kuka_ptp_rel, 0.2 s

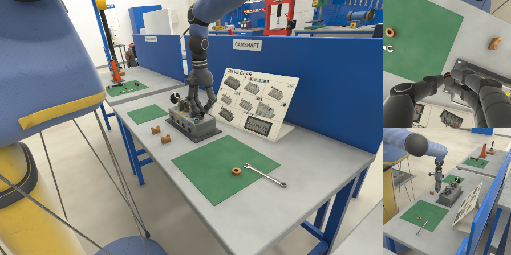R joints 93 33 -114 126 -71 -10 81, 555 -122 184, -2 0 -100, -14 99 0, 10, tips 0 -17 176, 15 16 178, -15 17 178. Torso joints 878. Camera -10 -726 539, 56 68 -47, 74 -67 -10

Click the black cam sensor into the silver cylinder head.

PTP_REL {A1 -0.11, A2 -4.45, A3 1.14, A4 -2.72, A5 -0.24, A6 1.39, A7 2.01}
GRIP(0.2)
SET_middle({middle_x 0.0, middle_y -1.4, middle_z -1.0})
SET_torso({t1 -1.7})
